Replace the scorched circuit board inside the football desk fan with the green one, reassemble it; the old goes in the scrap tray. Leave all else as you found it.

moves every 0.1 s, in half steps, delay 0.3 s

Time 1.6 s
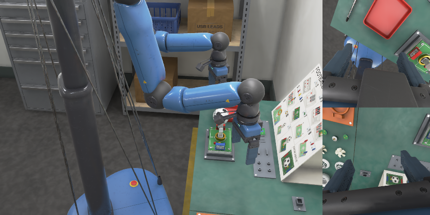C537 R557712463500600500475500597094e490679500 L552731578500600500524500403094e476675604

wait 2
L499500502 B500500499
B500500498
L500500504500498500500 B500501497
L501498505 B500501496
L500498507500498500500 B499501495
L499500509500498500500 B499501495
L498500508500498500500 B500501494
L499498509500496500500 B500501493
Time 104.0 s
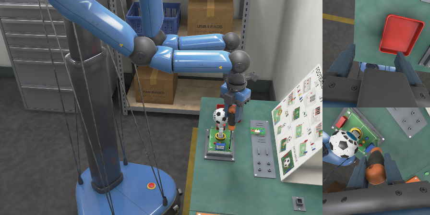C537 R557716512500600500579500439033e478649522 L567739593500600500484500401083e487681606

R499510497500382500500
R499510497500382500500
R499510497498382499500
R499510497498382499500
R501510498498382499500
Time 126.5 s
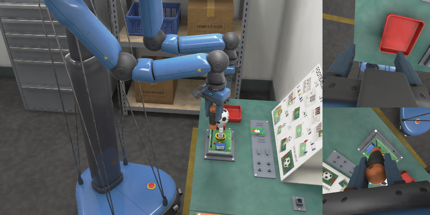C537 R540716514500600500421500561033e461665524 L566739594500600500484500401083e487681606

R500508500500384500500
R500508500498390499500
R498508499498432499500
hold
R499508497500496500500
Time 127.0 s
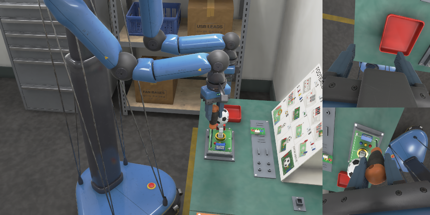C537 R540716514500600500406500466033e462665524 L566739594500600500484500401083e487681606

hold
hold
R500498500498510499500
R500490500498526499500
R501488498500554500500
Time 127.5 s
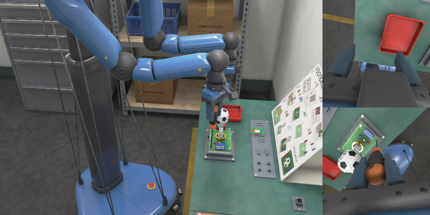C537 R540716514500600500428500430033e461665524 L566739593500600500484500401083e487681606

R499494497500582500500
R498498499500602500500
R498498499500612500500
R499498497500616500500
R501498498500616500500
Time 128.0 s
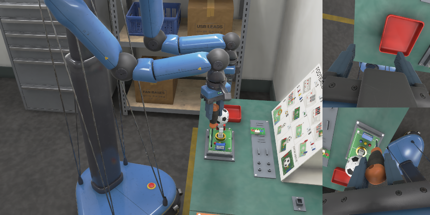C537 R540714514500600500411500455033e461665524 L567739593500600500484500401083e487681606

R500500500500616500500
R498500499500616500500
R497498501500618500500
R497498501500618500500
R497500501500616500500
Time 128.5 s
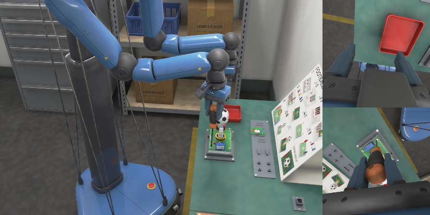C537 R540714514500600500425500566033e461665524 L567739593500600500484500401083e487681606

R497500501500616500500
R497500501500616500500
R497500501500616500500
R499498502500618500500
R499498502500618500500
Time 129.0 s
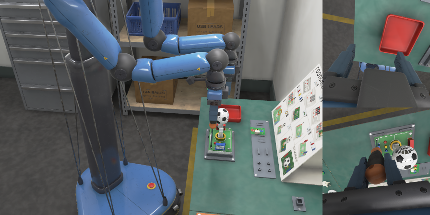C537 R539714514500600500527500596033e461665524 L567739593500600500484500401083e487681606

R499498502500618500500
R499500502500618500500
R501500503500616500500
R501500503500616500500
R502498501498616499500
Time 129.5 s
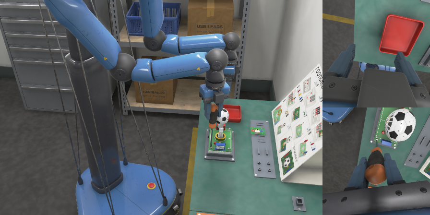C537 R539714514500600500599500517033e460665524 L567739593500600500484500401083e487681606

R502500501498600499500
R500508500500518500500
R498516499500430500500
R498512499500390500500
R499508497500384500500
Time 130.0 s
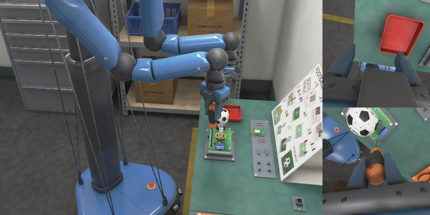C537 R540715514500600499563499422033e461665524 L567739593500600500484500401083e487681606

R499508497500382500500
R499508497500382500500
R500508496500382500500
R500508496500382500500
R499508497500382500500
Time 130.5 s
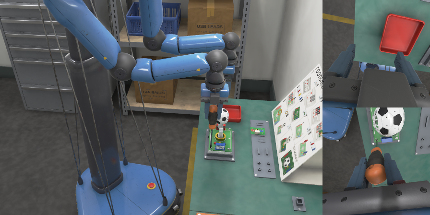C537 R539716514500600500600500502033e461665524 L566739594500600500484500401083e487681606

R501508498498382499500
R501508498498382499500
R501508498500382500500
R501508498500382500500
R501508498500382500500
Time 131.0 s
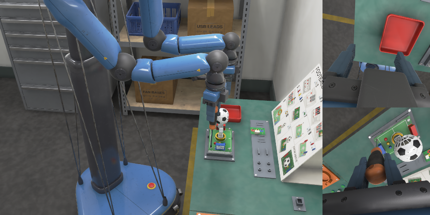C537 R539716514500600500542500591033e461665524 L566739594500600500484500401083e487681606

R503508499498384499500
R502508501498382499500
R502508501498382499500
R500508500500382500500
R500508500501382498500
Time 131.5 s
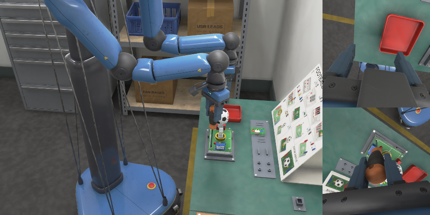C537 R540716514500600500437500578033e461665524 L567739593500600500484500401083e487681606

R500508500501382498500
R500508500500382500500
R499508502498390499500
R500508500498432499500
R500508500500476500500
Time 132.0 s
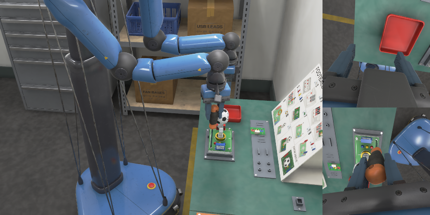C537 R540716514500600500403500477033e461665524 L566739593500600500484500401083e487681606

hold
hold
R499498497501508498500
R499490497501524498500
R501488498498554499500
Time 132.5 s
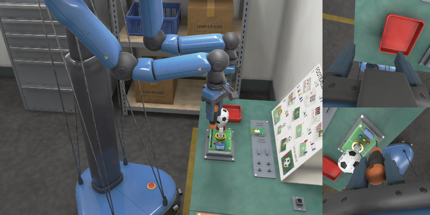C537 R540716514500600500428499431033e461665524 L566739594500600500484500401083e487681606

R500494500498582499500
R499498502500602500500
R498498499500612500500
R499498497500616500500
R499500497500616500500
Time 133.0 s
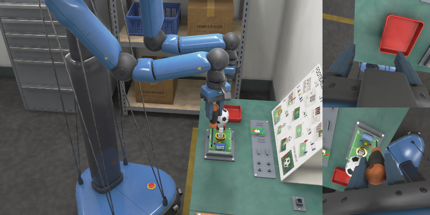C537 R540714514500600499411500455033e461665524 L567739593500600500484500401083e487681606

R498500499500616500500
R498498499500618500500
R497498501500618500500
R497500501500616500500
R497500501500616500500
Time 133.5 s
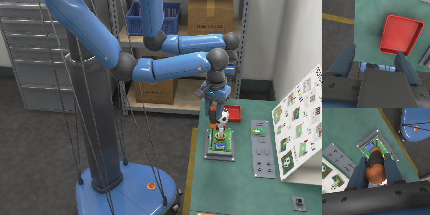C537 R540714514500600499425501566033e461665524 L567739593500600500484500401083e487681606

R497500501500618500500
R499498502501616498500
R499498502501616498500
R499500502500618500500
R499500502500618500500
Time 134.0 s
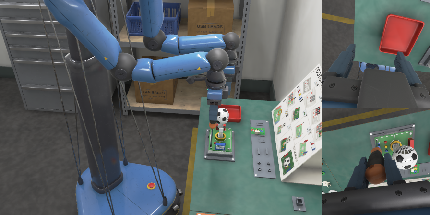C537 R539714514500600500527501596033e461665524 L567739593500600500484500401083e487681606

R499498502500616500500
R499498502500616500500
R502498501500618500500
R502498501500618500500
R501500503500618500500
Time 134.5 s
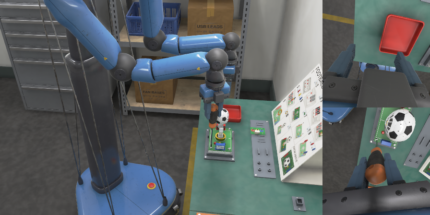C537 R539714514500600500596500528033e460665524 L567739593500600500484500401083e487681606

R499502502498600499500
R500510500498516499500
R498516499500430500500
R498512499500392500500
R499508497500384500500
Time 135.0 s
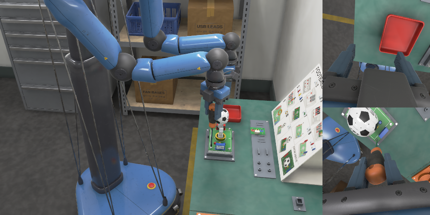C537 R539714514500600500562500422033e461665524 L567739593500600500484500401083e487681606

R499508497500382500500
R500508496500380500500
R500508496500382500500
R500508496500382500500
R501508498498382499500
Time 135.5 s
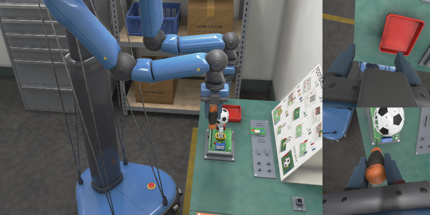C537 R539716514500600500600500501033e460665524 L566739594500600500484500401083e487681606

R501508498498382499500
R501508498500382500500
R502508497500382500500
R501508498500382500500
R503508499498382499500
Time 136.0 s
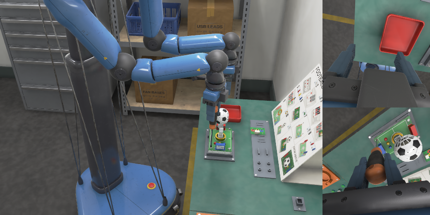C537 R539716514500600500542500591033e461665524 L566739594500600500484500401083e487681606

R502508501498382499500
R503508499498382499500
R501508498501382498500
R501508498501382498500
R502508501498382499500
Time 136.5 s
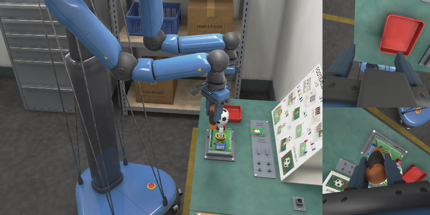C537 R540716514500600500437500577033e461665524 L566739593500600500484500401083e487681606

R501508503498382499500
R500508500501382498500
R500508500501390498500
R500508500500430500500
hold
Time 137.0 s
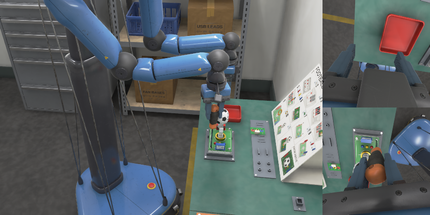C537 R540716514500600500403499477033e462665524 L566739593500600500484500401083e487681606

hold
hold
R500498500499508497500
R500488500499522497500
R501488498500552500500
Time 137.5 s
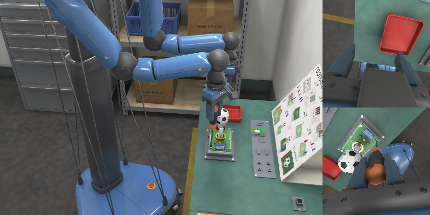C537 R540715514499600500428499431033e462665524 L566739593500600500484500401083e487681606

R501494498500582500500
R498498499500604500500
R498498499500612500500
R498498499500616500500
R499498497500616500500
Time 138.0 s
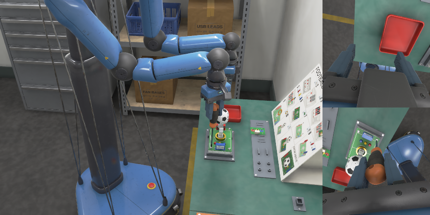C537 R540714514500600500411500455033e461665524 L567739593500600500484500401083e487681606

R498500499500618500500
R498500499500618500500
R497500501500616500500
R497498501500616500500
R497498501500616500500
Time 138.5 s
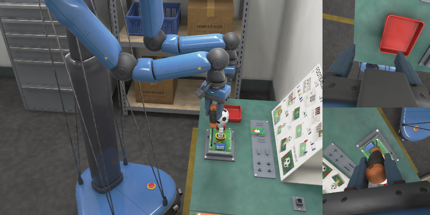C537 R540714514500600500425500567033e461665524 L567739593500600500484500401083e487681606

R497500501500618500500
R499500502500618500500
R499500502500616500500
R499498502500616500500
R499498502500618500500
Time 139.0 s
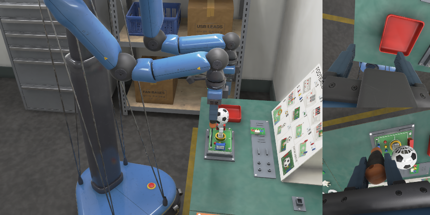C537 R539714514500600500516500599033e461665524 L567739593500600500484500401083e487681606

R499498502500618500500
R499500502498616499500
R502500501498616499500
R502500501501616498500
R500498500501616498500
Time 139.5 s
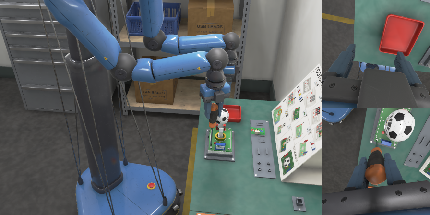C537 R539714514500600500599500517033e461665524 L567739593500600500484500401083e487681606

R499500502500602500500
R499510502500518500500
R500518500500428500500
R498512499500390500500
R499508497500384500500
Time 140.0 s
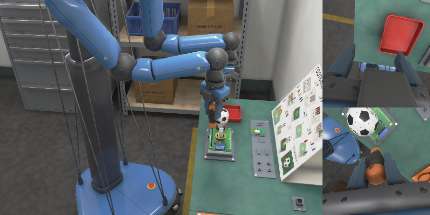C537 R539714514500600500562500422033e461665524 L567739593500600500484500401083e487681606

R499508497500382500500
R500508496500382500500
R500508496500382500500
R500508496500382500500
R501508498498382499500
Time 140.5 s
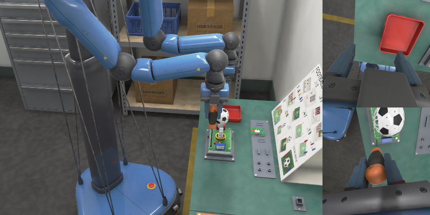C537 R539715514500600500600500502033e461665524 L566739594500600500484500401083e487681606

R501508498498382499500
R501508498500382500500
R502508497500382500500
R503508499500382500500
R503508499501382498500
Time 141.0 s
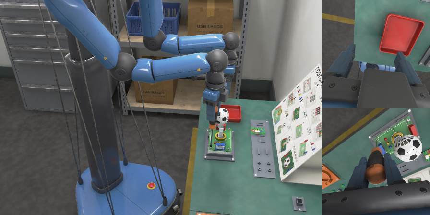C537 R539715514500600500542500591033e461665524 L566739594500600500484500401083e487681606

R503508499499382497500
R502508501499382497500
R502508501499382497500
R502508501500384500500
R502508501500384500500
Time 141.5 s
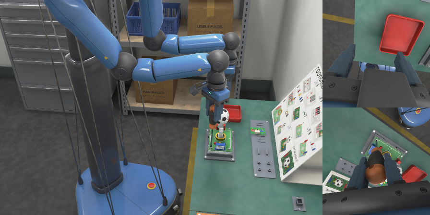C537 R540715514499600500445500584033e461665524 L566739593500600500484500401083e487681606

R502508501501382498500
R500508500501382498500
R499508502501390498500
R500508500501432498500
R500508500500476500500
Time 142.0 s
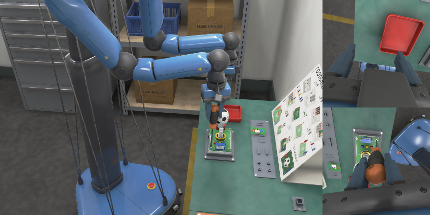C537 R540715514499600500403499477033e462665524 L567739593500600500484500401083e487681606

hold
hold
R500496500501508498500
R500488500501522498500
R501488498500552500500
